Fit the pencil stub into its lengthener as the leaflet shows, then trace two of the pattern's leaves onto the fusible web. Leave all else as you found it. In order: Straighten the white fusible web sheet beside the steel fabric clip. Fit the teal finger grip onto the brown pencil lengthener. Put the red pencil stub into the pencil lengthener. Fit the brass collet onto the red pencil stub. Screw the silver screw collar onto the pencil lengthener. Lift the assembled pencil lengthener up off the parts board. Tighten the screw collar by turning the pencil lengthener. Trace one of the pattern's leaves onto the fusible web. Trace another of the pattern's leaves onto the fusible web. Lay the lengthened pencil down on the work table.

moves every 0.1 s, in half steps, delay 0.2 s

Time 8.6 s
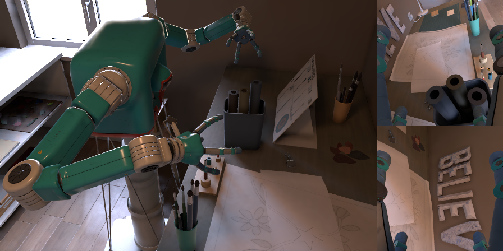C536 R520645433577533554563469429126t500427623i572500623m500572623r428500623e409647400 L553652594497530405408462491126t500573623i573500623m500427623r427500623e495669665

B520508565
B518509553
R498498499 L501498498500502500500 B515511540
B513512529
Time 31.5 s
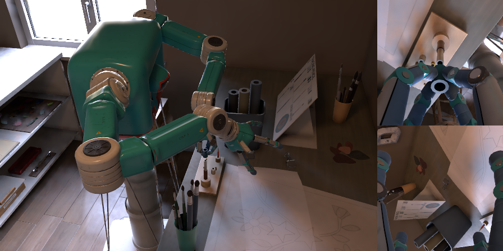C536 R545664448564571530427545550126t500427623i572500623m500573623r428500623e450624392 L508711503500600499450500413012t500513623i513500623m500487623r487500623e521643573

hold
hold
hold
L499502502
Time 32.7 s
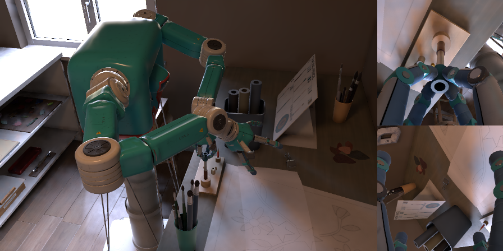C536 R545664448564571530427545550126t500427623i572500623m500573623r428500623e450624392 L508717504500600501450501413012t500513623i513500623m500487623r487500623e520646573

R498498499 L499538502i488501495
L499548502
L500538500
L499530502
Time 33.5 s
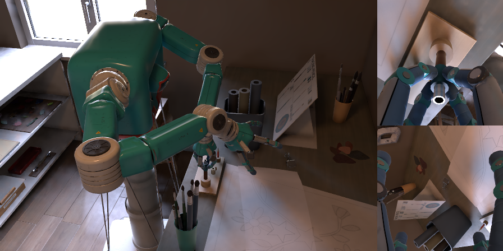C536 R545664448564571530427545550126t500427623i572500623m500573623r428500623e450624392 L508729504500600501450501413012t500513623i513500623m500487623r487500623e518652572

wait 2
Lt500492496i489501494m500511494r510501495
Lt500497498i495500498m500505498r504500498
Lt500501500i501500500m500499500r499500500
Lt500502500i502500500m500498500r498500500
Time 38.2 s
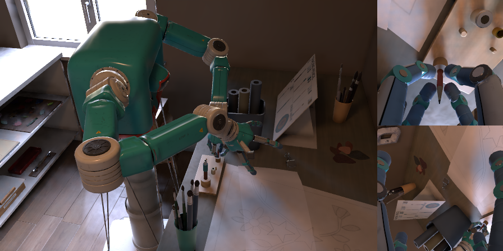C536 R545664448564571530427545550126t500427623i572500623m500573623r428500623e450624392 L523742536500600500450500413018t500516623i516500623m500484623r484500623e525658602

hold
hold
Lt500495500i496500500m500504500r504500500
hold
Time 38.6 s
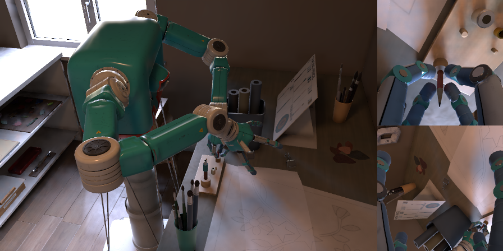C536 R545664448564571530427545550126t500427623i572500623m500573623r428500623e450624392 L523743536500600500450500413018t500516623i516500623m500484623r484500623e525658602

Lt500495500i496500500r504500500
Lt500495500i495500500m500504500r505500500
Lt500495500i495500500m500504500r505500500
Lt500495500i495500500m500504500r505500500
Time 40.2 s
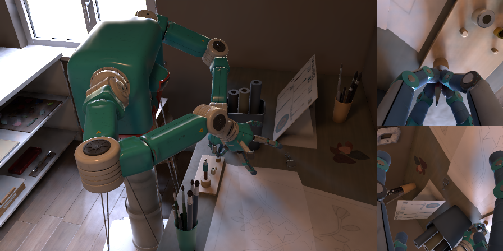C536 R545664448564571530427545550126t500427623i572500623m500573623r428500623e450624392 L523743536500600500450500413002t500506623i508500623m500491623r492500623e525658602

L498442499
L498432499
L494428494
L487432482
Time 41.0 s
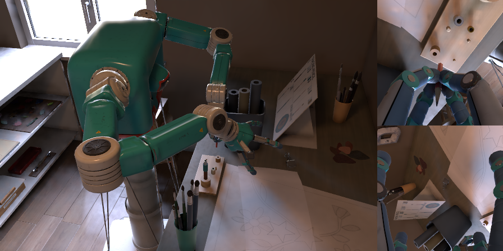C536 R545664448564571530427545550126t500427623i572500623m500573623r428500623e450624392 L520719531500600500450500413002t500506623i508500623m500491623r492500623e529646601

L465464426
L463472425
L465478426
L472490442498500499500
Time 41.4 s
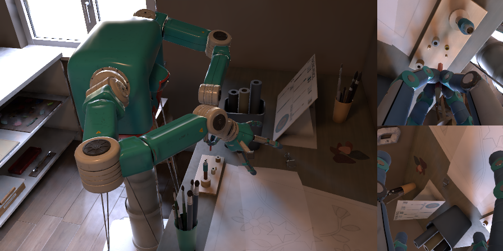C536 R545664448564571530427545550126t500427623i572500623m500573623r428500623e450624392 L513711515500600501450500413002t500506623i508500623m500491623r492500623e527643586

L481498460
L490502481
L497504494
hold
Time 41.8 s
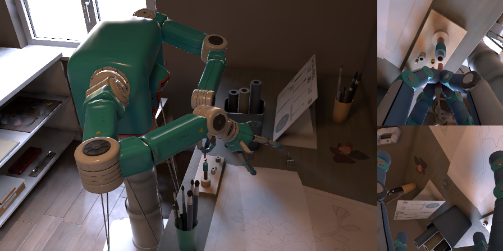C536 R545664448564571530427545550126t500427623i572500623m500573623r428500623e450624392 L508710503500600500450500413002t500506623i508500623m500491623r492500623e522642574

hold
Li487499493m501514492r511499494
hold
hold
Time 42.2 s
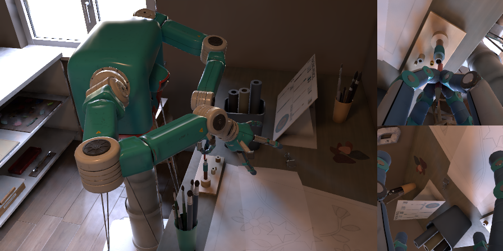C536 R545664448564571530427545550126t500427623i572500623m500573623r428500623e450624392 L508710503500600500450500413002t500506623i508500623m500491623r492500623e521643573

L500500500499500497500i487499492m501514492r511499494
L500500500500500496500
L500500500499500493500
L498502499499500493500
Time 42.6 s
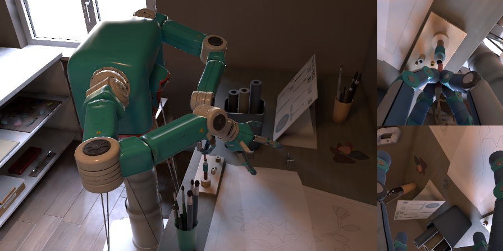C536 R545664448564571530427545550126t500427623i572500623m500573623r428500623e450624392 L508711503501600500450500413002t500506623i508500623m500491623r492500623e521643573

L498506499
L497512501
L499520502
L500526500i487499493m501514492r511499494
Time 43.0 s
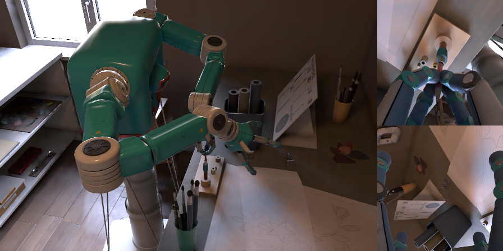C536 R545664448564571530427545550126t500427623i572500623m500573623r428500623e450624392 L508712503505600499450502413002t500506623i508500623m500491623r492500623e521643572

L498528499i487499493m501514492r511499494
L497524501i487499493m501514492r511499494
L500512500i487499492m501514492r511499494
Lt500493496i487499492m501514492r511499494
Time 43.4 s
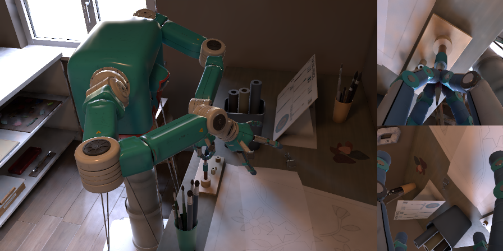C536 R545664448564571530427545550126t500427623i572500623m500573623r428500623e450624392 L508718503504600500450502413002t500506623i508500623m500491623r492500623e520646572

L499502502i487499492m501513492r511499494
Li487499492m501513492r511499493
Lt500490494i484499489m501517489r514499491
Lt500483489i475499481m501526481r524499483
Lt500479484i469499474m501531474r529499476
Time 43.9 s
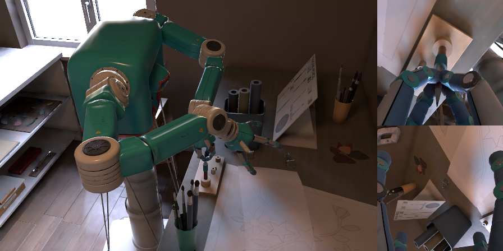C536 R545664448564571530427545550126t500427623i572500623m500573623r428500623e450624392 L508719503505600499450502413002t500506623i508500623m500491622r492500622e520646572

Li469499474m501531474r529499476
Li469499474m501532473r528499477
Li470499474m501532473r528499477
Li470499474m501532473r528499477
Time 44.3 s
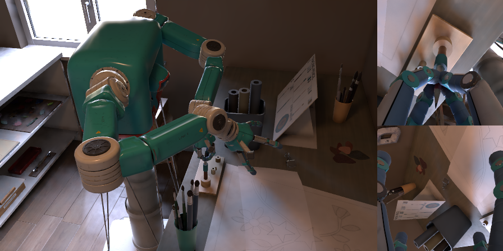C536 R545664448564571530427545550126t500427623i572500623m500573623r428500623e450624392 L508719503505600499450502413000t500505622i507500622m500491622r493500622e520646572

Li470499474m501532473r528499477
L499506502i470499474m501532473r528499477
L499512502i470499474m501532473r528499477
L499518502i470499475m501531474r528499477
L501524503i470499475m501531474r528498477
L500528504t500479484m500531475r529500475
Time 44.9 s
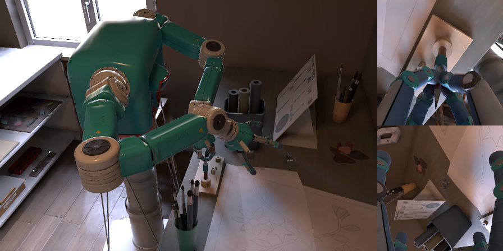C536 R544664448564571530427545550126t500427623i572500623m500573623r428500623e450624392 L508720503505600499450501413000t500505622i507500622m500491622r493500622e520647572

L498526504
L500528504
Lm500531476r528500476
hold
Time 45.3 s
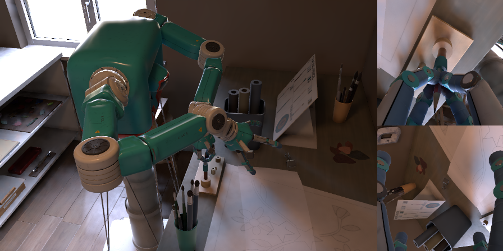C536 R544663449564570530427546550126t500427623i572500623m500573623r428500623e450624392 L508721503505600499450502413000t500505622i507500621m500491621r494500621e519647572

hold
L500516504
L498504504
L499492502
L499484502
L499484502
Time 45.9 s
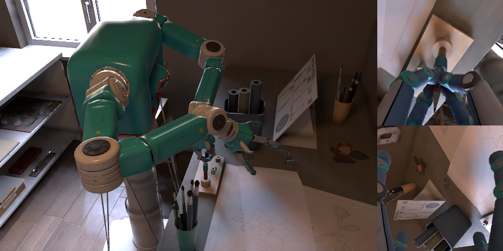C536 R545664448564571530427545550126t500427623i572500623m500573623r428500623e450624392 L508720503505600499450502413001t500505622i507500622m500491622r494500621e519647572

hold
Lm500531474
hold
hold
L498502499
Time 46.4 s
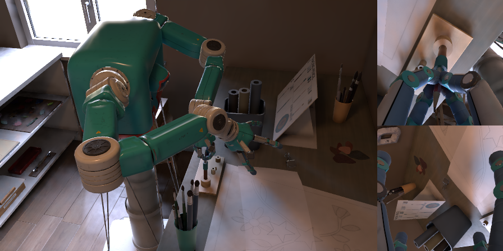C536 R545664448564571530427545550126t500427623i572500623m500573623r428500623e450624392 L508718503504600499450502413001t500505622i507500622m500491622r494500621e520646572

L498508499
L497512501
L499510502
L499506502
Lm500531475r528500477
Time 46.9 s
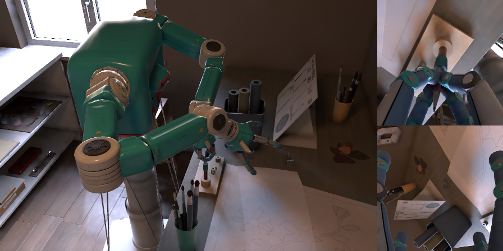C536 R545664448564571530427545550126t500427623i572500623m500573623r428500623e450624392 L508720503505600499450502413001t500505622i507500622m500491622r494500621e519647572

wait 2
Lt500489493i483500489m500518489r516500490
Lt500501500i499500500m500501500r501500500
Lt500502500i501500500m500499500r499500500
Lt500502500i502500500m500498500r498500500
L498502499t500503499i503500499m500497499r497500499
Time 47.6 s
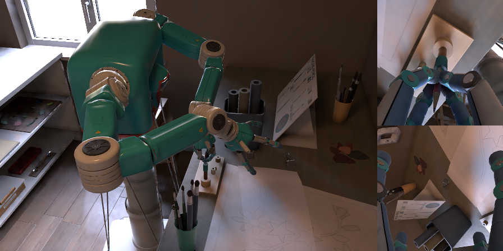C536 R544664448564571530427545550126t500427623i572500623m500573623r428500623e450624392 L508720503505600499450502413003t500506622i508500622m500489623r492500622e519647572

Lt500506500i506500500m500494500r495500500
Lt500507500i507500500m500493500r495500500
Lt500506501i505500501m500496501r495500501
Lm500499501r496500502
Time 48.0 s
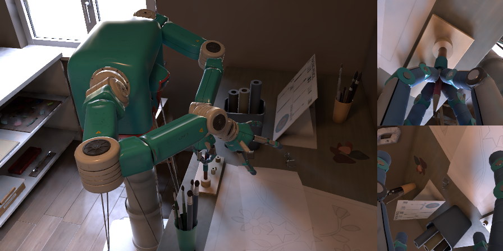C536 R545664448564571530427545550126t500427623i572500623m500573623r428500623e450624392 L508721503505600499450502413012t500511622i512500622m500486622r489500621e519647572

Lt500502501
hold
hold
L497486501m500501500
L497474501
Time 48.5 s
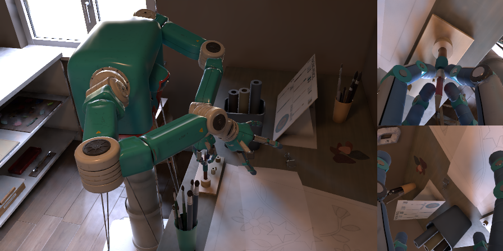C536 R545664448564571530427545550126t500427623i572500623m500573623r428500623e450624392 L508721503504600499450502413019t500516623i516500623m500483623r484500623e519648572

L500454500e507486504
L499438502501498498500e511474506
L498436508500486500500
L498446517499468502500
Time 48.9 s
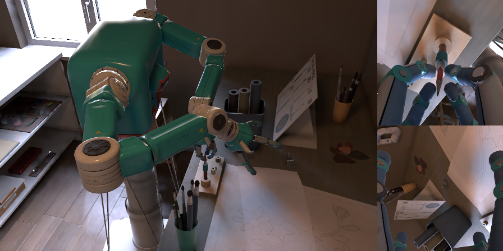C536 R545664448564571530427545550126t500427623i572500623m500573623r428500623e450624392 L508714503505600499450502413019t500516623i516500623m500484623r484500623e520645572

L501466532499442502500
L501484544499420502500
L501494548498408504500
L500500550496404503500
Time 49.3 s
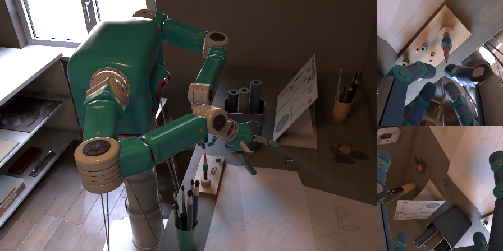C536 R545664448564571530427545550126t500427623i572500623m500573623r428500623e450624392 L508705508504600501481501402018t500516623i516500623m500484623r484500623e524640576

L500506546496414503500e509528546
L499514536497430501500e504532539
L499528522499456502500
L501542512500480500500
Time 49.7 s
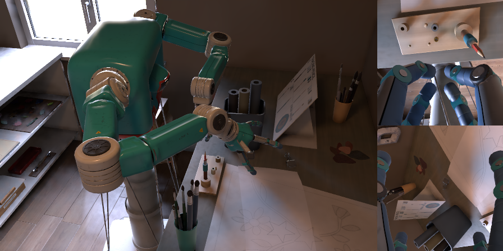C536 R545664448564571530427545550126t500427623i572500623m500573623r428500623e450624392 L509705518501600500546500411018t500516623i516500623m500484623r484500623e527644587

L498548504
L498550499
L500550500500500500500
L499552502
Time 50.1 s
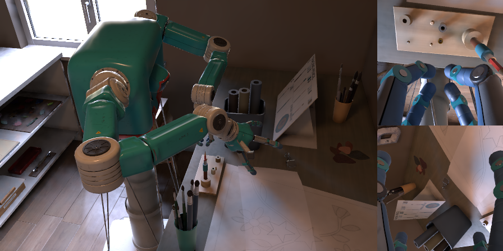C536 R545664448564571530427545550126t500427623i572500623m500573623r428500623e450624392 L508715521500600500559500419018t500516623i516500623m500484623r484500623e526651590

L500552500
L500550500
L500550500
L499550502
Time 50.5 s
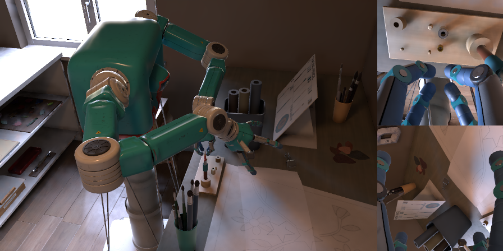C536 R545664448564571530427545550126t500427623i572500623m500573623r428500623e450624392 L508727520500600500559500419018t500516623i516500623m500484623r484500623e523657590

L499548502
L500544500
L500532500
L500518500
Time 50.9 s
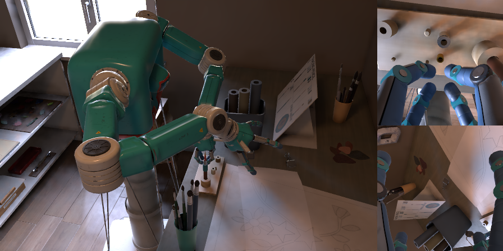C536 R545664448564571530427545550126t500427623i572500623m500573623r428500623e450624392 L508738521500600500559500419018t500516623i516500623m500484623r484500623e521663589

L499506502
L497500501
hold
hold
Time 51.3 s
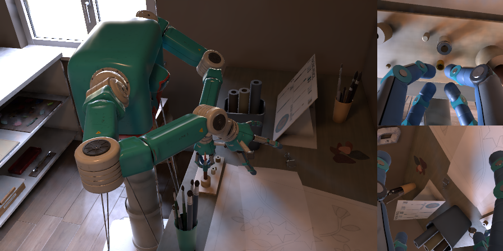C536 R545664448564571530427545550126t500427623i572500623m500573623r428500623e450624392 L509742521500600500559500419018t500516623i516500623m500484623r484500623e519665589

hold
L500502500
L501508498
L499518497
L498526499
L499530502
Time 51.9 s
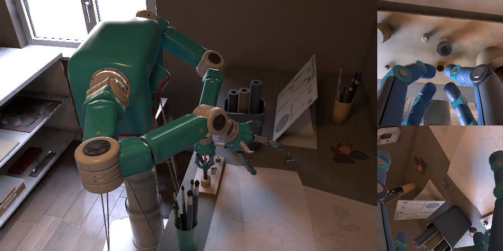C536 R545664448564571530427545550126t500427623i572500623m500573623r428500623e450624392 L509744520500600500559500419018t500516623i516500623m500484623r484500623e519666588

L499526502
L498518499
L498508499
L500502500
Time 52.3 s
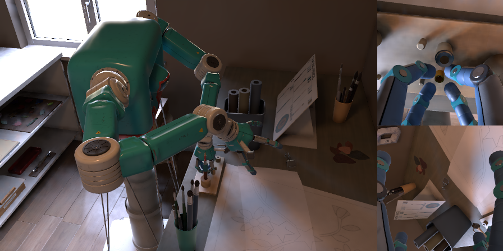C536 R545664448564571530427545550126t500427623i572500623m500573623r428500623e450624392 L509750520500600500559500419018t500516623i516500623m500484623r484500623e516669587

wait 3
L499498502
hold
hold
Lt500496500i497500500m500504500r504500500
L500498500t500495500i496500500m500505500r505500500
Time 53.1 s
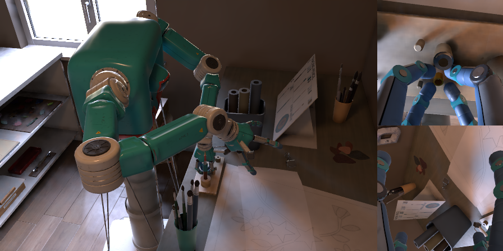C536 R545664448564571530427545550126t500427623i572500623m500573623r428500623e450624392 L508751520500600500559500419018t500516623i516500623m500484623r485500623e516669587

Lt500495500i496500500m500505500
Lt500495500i495500500m500505500r505500500
Lt500495500i495500500m500505500r505500500
Lt500499500i495500500m500501500r505500500
Lt500497498i497500498m500504498r504500498
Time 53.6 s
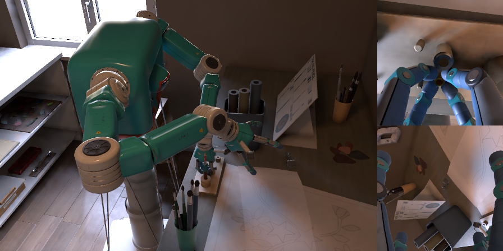C536 R545664448564571530427545550126t500427623i572500623m500573623r428500623e450624392 L508751520500600500559500419009t500511623i512500623m500488623r489500623e516669587

Lt500496497i494500496m500507496r506500496
Lr505500496
Li495500497m500506497
hold
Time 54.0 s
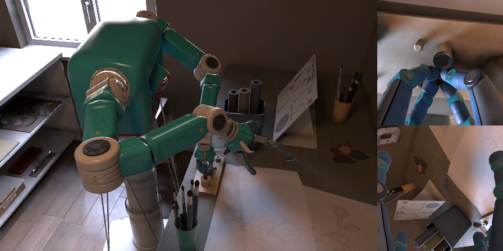C536 R545664448564571530427545550126t500427623i572500623m500573623r428500623e450624392 L508751520500600500559500419007t500510623i511500623m500489624r490500624e516669587

hold
L500488500
L500476500
L497456501
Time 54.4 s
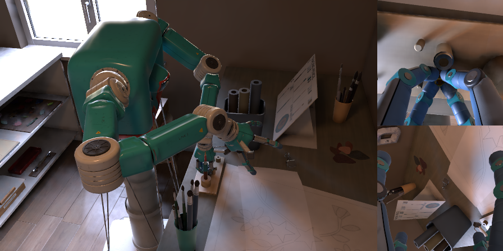C536 R545664448564571530427545550126t500427623i572500623m500573623r428500623e450624392 L508751520500600500559500419007t500510623i511500623m500490623r490500623e516669587

L496438500
L498426499
L498422499
L497422501
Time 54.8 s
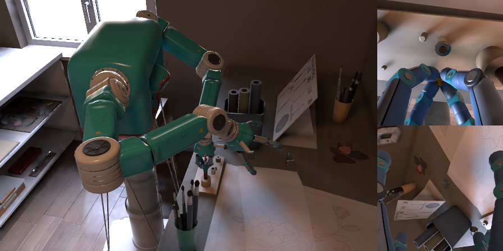C536 R545664448564571530427545550126t500427623i572500623m500573623r428500623e450624392 L508742520500600500559500419007t500510623i511500623m500490623r490500623e519665588

L498422499
L498422495
L497422489
L495424472
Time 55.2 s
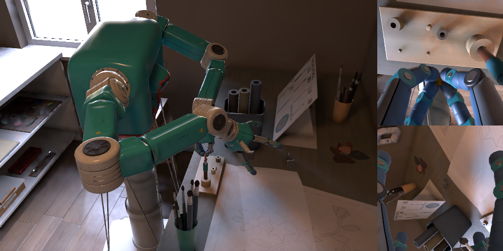C536 R545664448564571530427545550126t500427623i572500623m500573623r428500623e450624392 L508726520500600500559500419007t500510623i511500623m500490623r490500623e523657590

L495428454
L497442439
L496458436
L497474451
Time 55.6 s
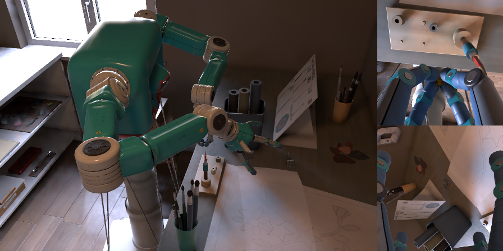C536 R545664448564571530427545550126t500427623i572500623m500573623r428500623e450624392 L508709514500600500559500419007t500510623i511500623m500490623r490500623e525648584

L499486468
L499494486
Lr504500498
hold
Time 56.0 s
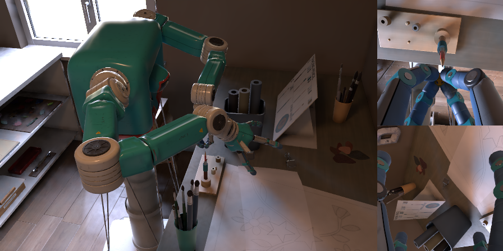C536 R545664448564571530427545550126t500427623i572500623m500573623r428500623e450624392 L508704503500600500559500419007t500510623i511500623m500490623r490500623e522644574

hold
L500502500
L500506500
L499510502
L499514502
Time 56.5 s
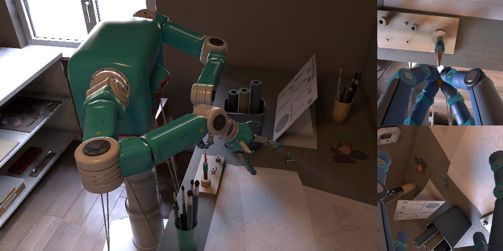C536 R545664448564571530427545550126t500427623i572500623m500573623r428500623e450624392 L508704503500600500559500419007t500510623i511500623m500490623r490500623e521644574

L499522502
L499530502
L500530500
L500524500
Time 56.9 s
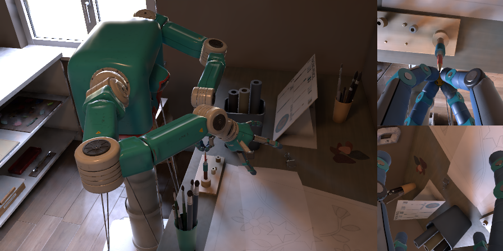C536 R545664448564571530427545550126t500427623i572500623m500573623r428500623e450624392 L508707503500600500559500419007t500510623i511500623m500490623r490500623e521646574

L498518499
L497516501
L499522502
L500528500
